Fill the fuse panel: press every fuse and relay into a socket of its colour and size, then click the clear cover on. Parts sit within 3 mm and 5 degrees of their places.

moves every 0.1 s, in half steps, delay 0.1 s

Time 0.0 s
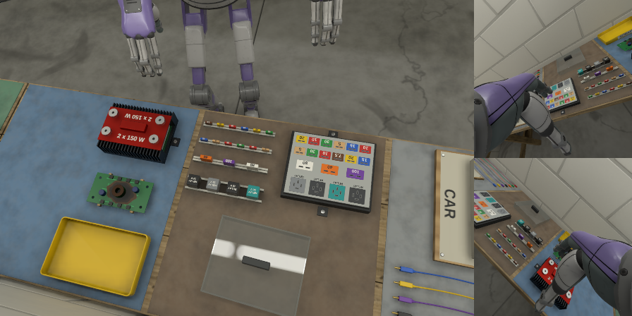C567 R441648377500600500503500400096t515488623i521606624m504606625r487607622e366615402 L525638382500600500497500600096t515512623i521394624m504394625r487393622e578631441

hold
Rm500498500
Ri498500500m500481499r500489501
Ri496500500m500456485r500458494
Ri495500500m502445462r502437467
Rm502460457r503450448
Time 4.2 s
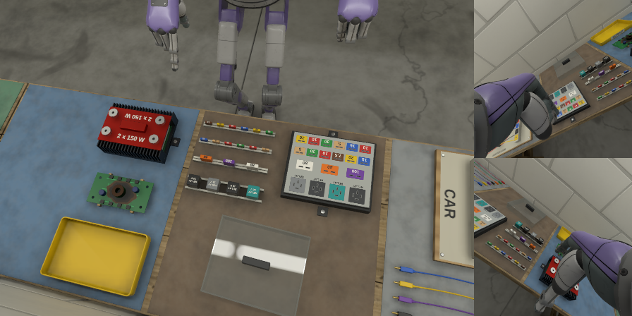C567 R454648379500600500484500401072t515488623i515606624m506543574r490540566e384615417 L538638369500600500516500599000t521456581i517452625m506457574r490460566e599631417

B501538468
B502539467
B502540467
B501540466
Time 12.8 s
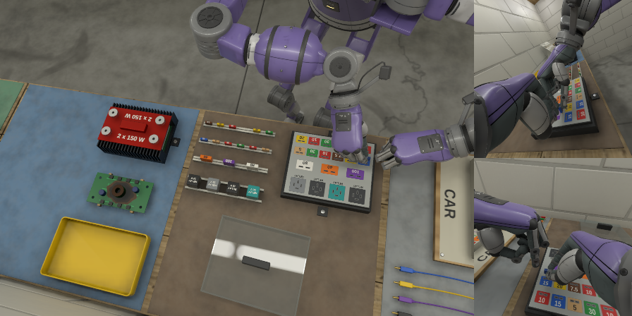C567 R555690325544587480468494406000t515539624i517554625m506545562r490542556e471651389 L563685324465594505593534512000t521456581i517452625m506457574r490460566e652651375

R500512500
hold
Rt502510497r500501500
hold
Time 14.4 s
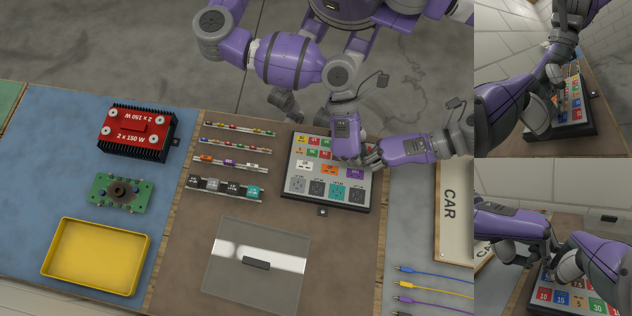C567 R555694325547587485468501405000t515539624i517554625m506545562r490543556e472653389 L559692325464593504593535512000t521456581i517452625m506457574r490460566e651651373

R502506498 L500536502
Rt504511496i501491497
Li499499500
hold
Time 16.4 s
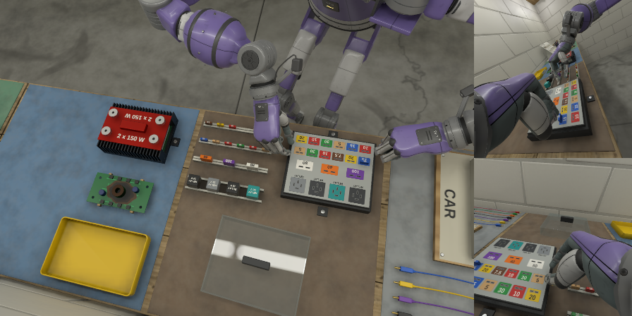C567 R509691335545587480467496406005t515532624i516562626m506543571r490540566e438652415 L563685328465594505593534512000t521456581i517453624m506457574r490460566e654652378

R396512525m500500502e454492583 L507502511
R425528518500500500500m500500502 L505502512
R453542509 L505502510
R478542504 L505500506
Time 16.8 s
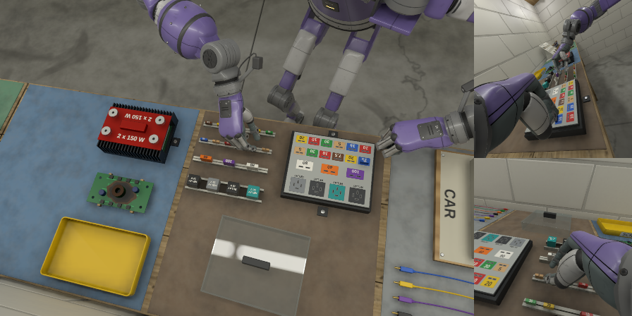C567 R489697340545587480468495405005t515532624i516562626m506543574r490540566e429653432 L565685331465594505593534512000t521456581i517452624m506457574r490460566e655653381

R492530501 L503500506
R500516500
hold
hold
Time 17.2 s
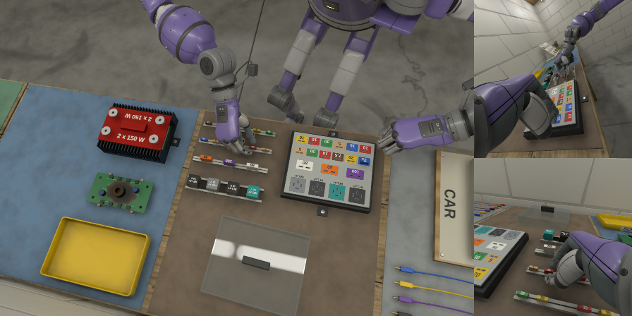C567 R488701340545587480468495405005t515532624i516562626m506543574r490540566e428656433 L565685331465594505593534512000t521456581i517452624m506457574r490460566e655653382

hold
Rt500505500i500495500
hold
Rt500505500i500494500
Rt500505500i501494500
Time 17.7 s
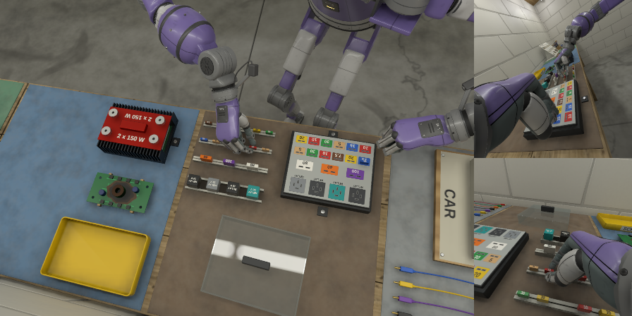C567 R488701340544587480468495405000t515537625i516557626m506543574r490540566e428656433 L565685331465594505593534512000t521456581i517452624m506457574r490460566e655653382

Rt500505500i501494500
Rt500501499i500497499
Rt500505498i501493497m500500499r500500499
Rt501510496i502490496m500500497r500500497
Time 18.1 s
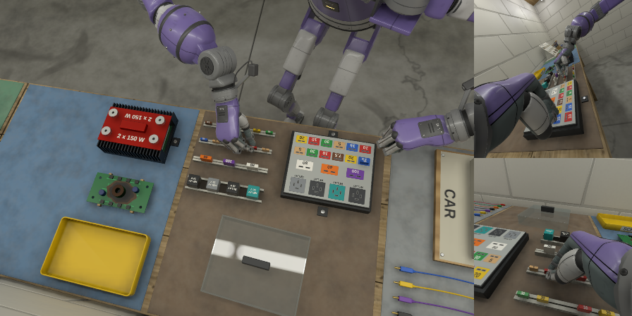C567 R488701340544587480468495405000t515537625i516554626m506543574r490540566e428656433 L565685331465594505593534512000t521456581i517452624m506457574r490460566e655653382

R500494500
R500482500t501511496m500500497r500500497
R504462500i501490497m500500497r500500497
R512442499t501510497i501490496m500500497
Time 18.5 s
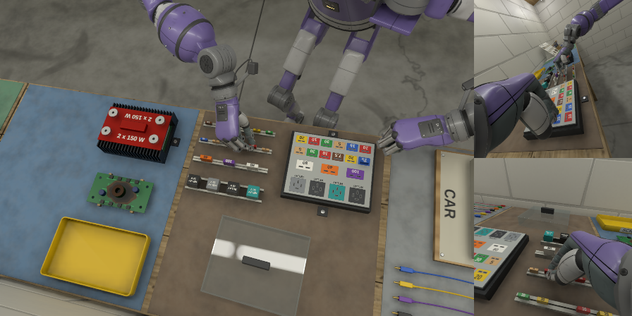C567 R489697340544587480468495406000t515539624i517554626m506543570r490540562e428654433 L565685331465594505593534512000t521456581i517452624m506457574r490460566e655653382

R536440496m500500497r500500497
R572456492
R597478488t502510497m500500497r500501497e537486428
R609490486e544492421
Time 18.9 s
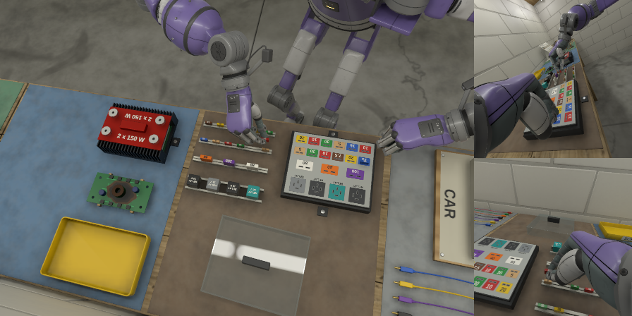C567 R499687339545587480468495405000t515539624i516554625m507544567r490540559e430650428 L565685331465594505593534512000t521456581i517452624m506457574r490460566e655653382

R609500488m500500497r500501498e552500420
R607502489
R605500489
R605500489m500501499r500501499
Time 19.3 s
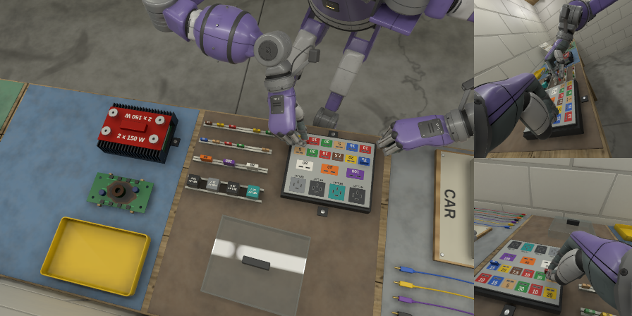C567 R523687337544587480468495405000t515539624i516554625m507544564r490542557e442649410 L565685331466594505593534512000t521456581i517452624m506457574r490460566e655653382

R605500489
R607500489
R601504489
R588510491
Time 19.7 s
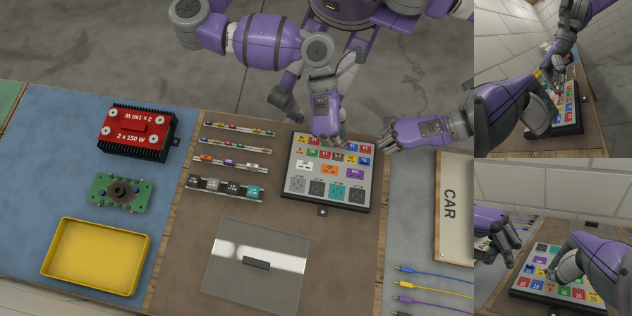C567 R546687334544587480468495405000t515539624i516554625m507545563r490543556e459649395 L565685331466594505593534512000t521456581i517452624m506457574r490460566e655653382

R560518494
R528524497
R508522499
R500512500
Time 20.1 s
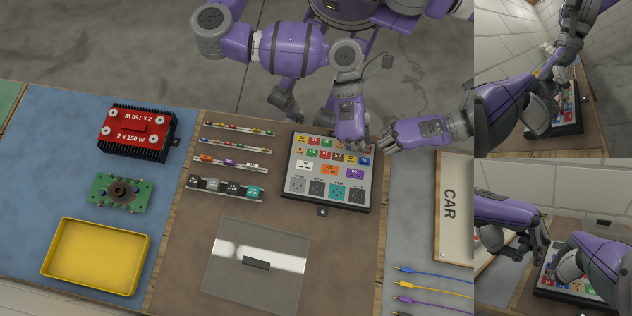C567 R557691333544587480468495405000t515539624i516554625m507545563r490543556e471652389 L565685331465594505593534512000t521456581i517452624m506457574r490460566e655653382

hold
hold
hold
R500500500502502498500 L488508503
R500502500504504496500 L479516506
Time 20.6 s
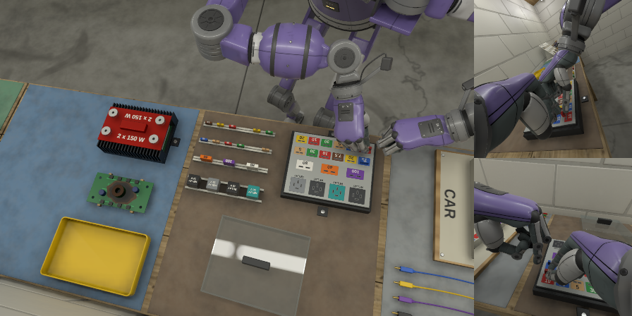C567 R557692333544587480468495405000t515539624i516554625m507545563r490543556e471652389 L565685331465594505593534512000t521456581i517452624m506457574r490460566e655653382

R498504500504504498500 L479520506
R498504500 L484518504
R500504500 L490516503
R500504500 L496514500
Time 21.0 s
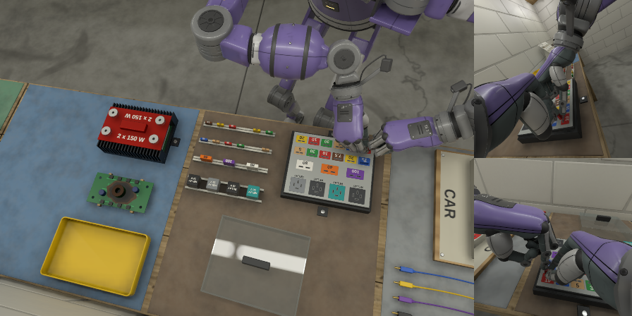C567 R557693333545587481466497406000t515539624i516554625m507545563r490543556e471653389 L561689332465594505593534512000t521456581i517452624m506457574r490460566e655652380

R500506500 L498516500i499497501
R500506500 L500518500
L500520502
R502504498 L500526502
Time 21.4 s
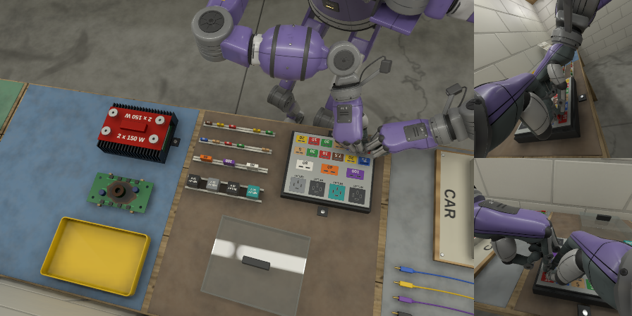C567 R557694333545587481466497406000t515539624i516554625m507545563r490543556e471654389 L561691332465594505593534512000t521456581i517452624m506457574r490460566e654652380

R502506498 L500532502i500498501
R500508498 L498536502i500498501
L498534502i500499500
L498528502i500501500
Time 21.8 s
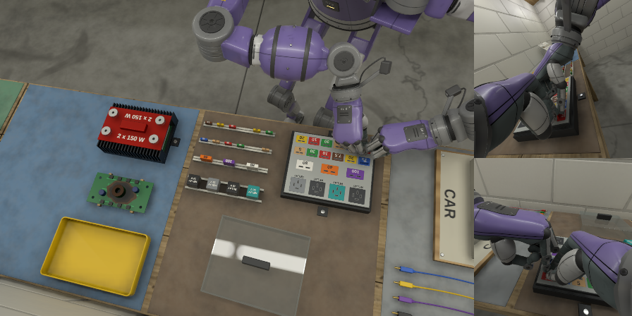C567 R557695333545587481466497406000t514539624i516554625m507545563r490543556e471654389 L561693332464593504593535512000t521456581i517452624m506457574r490460566e655652380

hold
Rt503507498i501493498 Li500502499
Rt503504499i501496499m500500501r500500501
Rm500500503r500499502
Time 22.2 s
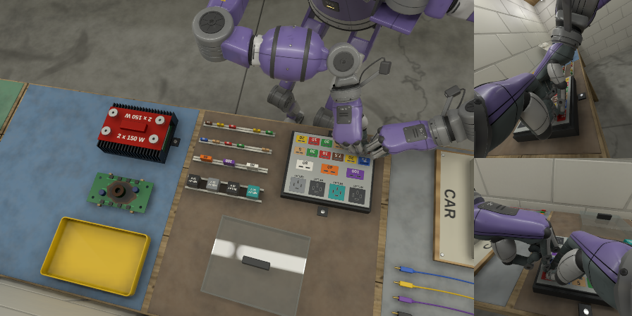C567 R557695333545587481466497406000t515539624i516555626m507545563r490543556e471654389 L561693332464593504593536512000t521456581i517453624m506457574r490460566e655652380

R500500496r500499503 Li500499500
Ri500495498m500499503r500499503 Li500501500
Li499497501
Rt502506498 Li500498500
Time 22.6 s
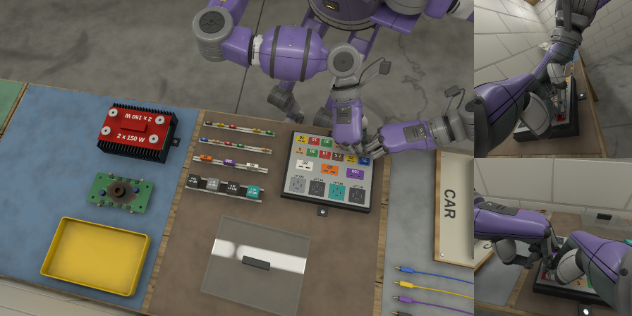C567 R557695333545587481466497406000t515538625i516555626m507544567r490541559e471654389 L561693332464593504593535512000t521456581i517453624m506457574r490460566e655652380

R500500496i501494498 Li500500499
Rt503507498i501493498m500500499r500500499 Li500502499
Rt501504499i500497499 L498520502i500503499
Rt500501500i500501500m500500501r500500501 L500504500i500500501
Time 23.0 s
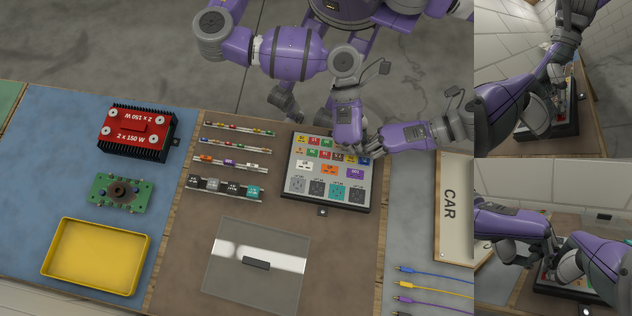C567 R557695333545587481466497406000t515538625i516554626m507544567r490541559e471654389 L561693332464593504593535512000t521456581i517452624m506457574r490460566e655652380

R500498496t500499500m500500501r500500501 L502488500i501506498
R500496498t501499500i500502500 L506474499i501504498
R492488503t501499499i500503500 L510472499i500503499
R479478506t501498499i500504500 L508482497i500499501
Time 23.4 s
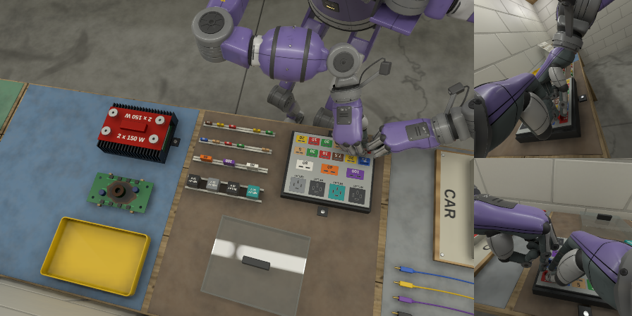C567 R557694333545587481466497406000t515535625i516556625m507544568r490541560e471654389 L561689332465594505593534512000t521456581i518457622m506457574r490460566e655652380

R453480513t500496500i499506500m500500502r500499502 L504488498i500499501
R422488522m500499503r500499504 L504488498i499497501
R401496531m500500505r500499504 L502488496
R391500534500498500500m500499503r500500503 L497490492
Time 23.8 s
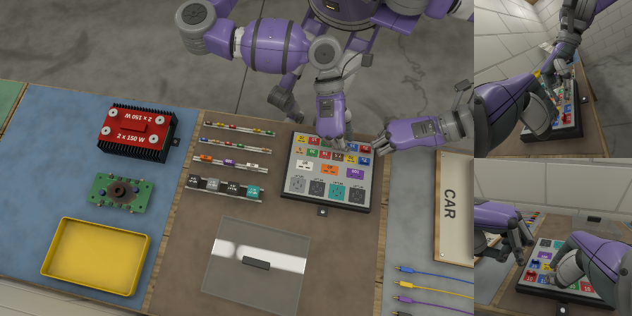C567 R544690336545587481465497406005t515532625i516561625m507543570r490540563e462652394 L563687332465594505593534512000t521456581i517454624m506457574r490460566e655652381

R391504534498498500500m500500502r500500502 L493492489
R395504531498498502500m499501502e416492583 L488496485
R393502531r500500501 L484498486
R393502531500498502500 L485500488
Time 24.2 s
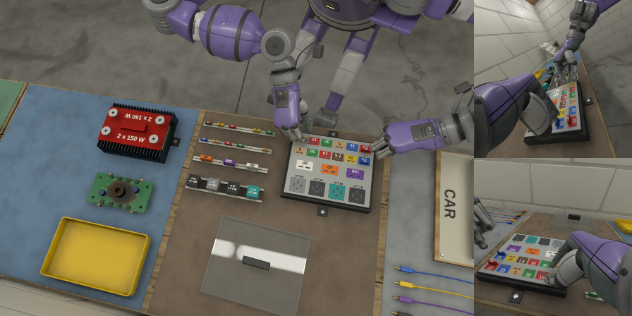C567 R521691343545587480467495406006t515532625i515562625m506543573r490540565e442652410 L561685329465594505593534512000t521456581i517454624m506457574r490460566e654651378

R391504534 L487502487
R393508533500498500500 L487502489
R410520528 L489502491
R438538519e480510560 L491500493
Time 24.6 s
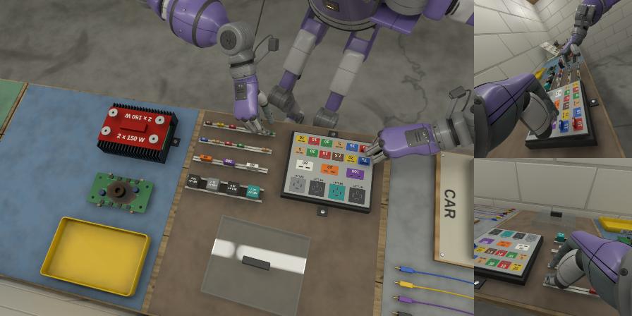C567 R498692350545587480468495406006t515532625i515562625m506544574r490540566e429651432 L558685327465594505593534512000t521456581i517454624m506457574r490460566e652650374

R465544510 L493500493
R488536501 L493502493
R498524500
R502510500 L498500498
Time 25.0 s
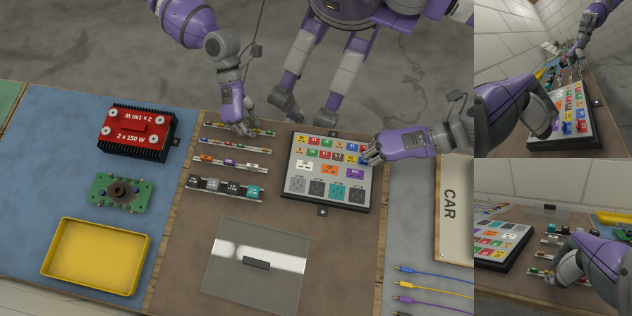C567 R491700352545587480468495405006t515532625i515562625m506544574r490540566e426654441 L556685325465594505593534512000t521456581i517454624m506457574r490460566e651650372

hold
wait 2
R498500500
R496500500
hold
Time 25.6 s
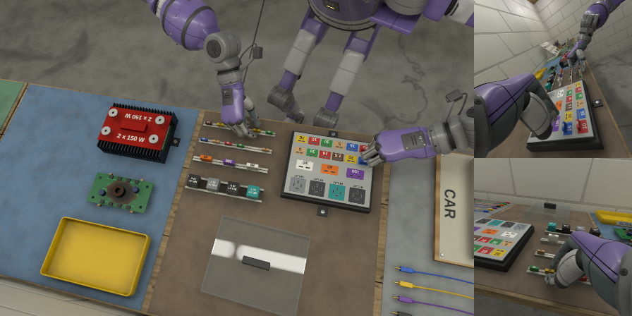C567 R491701352545587480468495405006t515532625i515562625m506544574r490540566e426655441 L556685325465594505593534512000t521456581i517454624m506457574r490460566e651650371

hold
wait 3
R500500502
hold
hold
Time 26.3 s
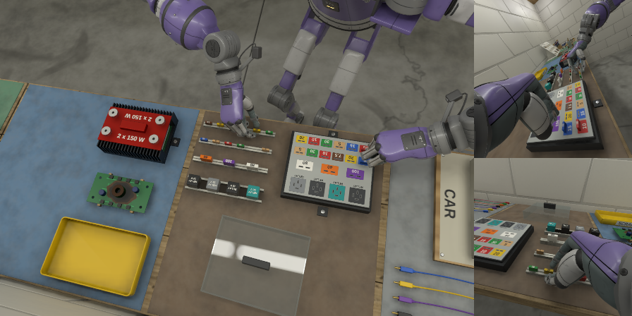C567 R491701352545587480468495405006t515532625i515562625m506544574r490540566e426655441 L556685325465594505593534512000t521456581i517454624m506457574r490460566e651650371

hold
Rt500506500i500495500
hold
Rt500506500i501495500
Rt500506500i501495500
Rt500505500i501495500
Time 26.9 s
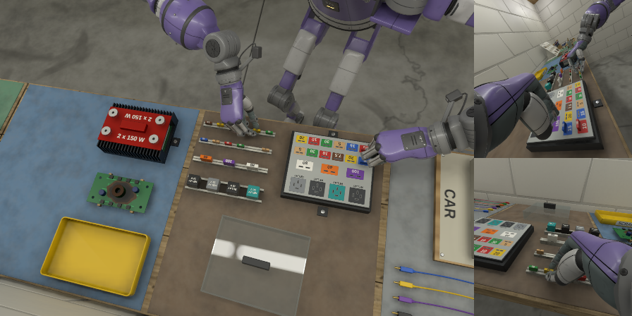C567 R491701352545587480468495405000t515537625i516558626m506544574r490540566e426655441 L556685325465594505593534512000t521456581i517454624m506457574r490460566e651650371

Rt500502499i500497499
Rt501506498i501495498m500500499r500500499
R500500500t501511496i501491496m501500497r500500497
R500494500t501512496i501490496
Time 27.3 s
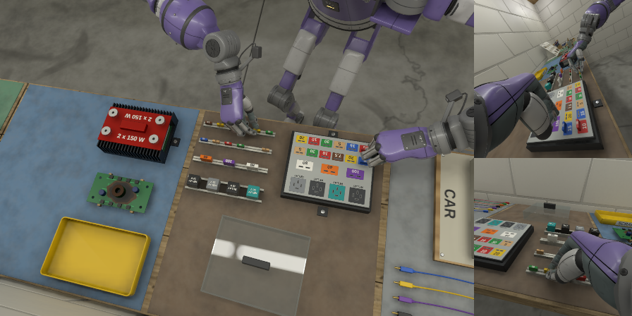C567 R491701352545587480468495405000t515539625i516556626m506544574r490540565e426655441 L556685325465594505593534512000t521456581i517454624m506457574r490460566e651650371

R500482500m500500497r500500497
R502466500m500500497r500500497
R506448497m500500497
R527444489m500500497r500500497
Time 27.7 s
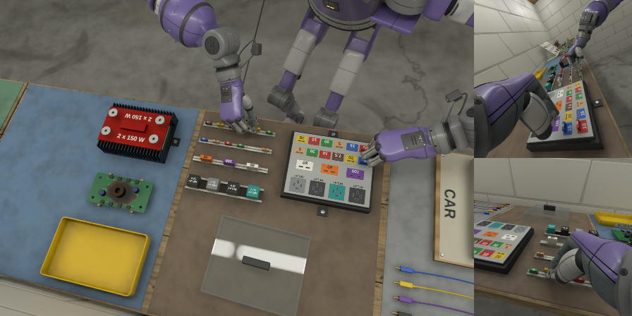C567 R491697352545587480468495405000t515540625i516555625m506544570r490540562e426653441 L556685325465594505593534512000t521456581i517454624m506457574r490460566e651650371

R558454474e520472438
R581472463m500500497r500501497e531480414
R588488459
R590496456
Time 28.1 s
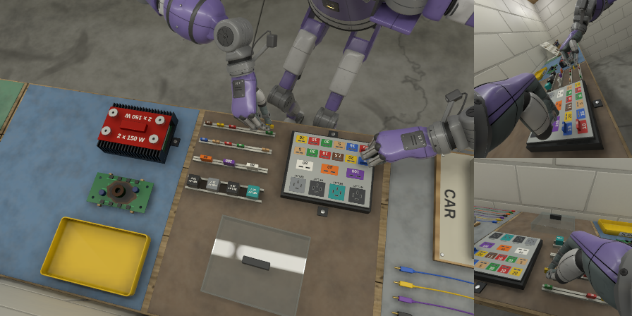C567 R502687348545587480468495405000t515540625i516555625m506544567r490541558e430647429 L556685325465594505593534512000t521456581i517454624m506457574r490460566e651650371

R592500458m500500497r500501499
R596502458
R592500458
R594500458m500501499r500501499e577496426
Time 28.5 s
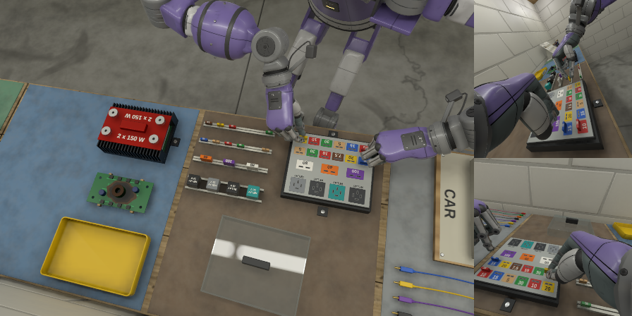C567 R521687339545587481468495405000t515540625i516555625m507544563r490542557e442648410 L556685325466594505593534512000t521456581i517454624m506457574r490460566e651650371

R590500458
R585504463
R567512469
R546520479
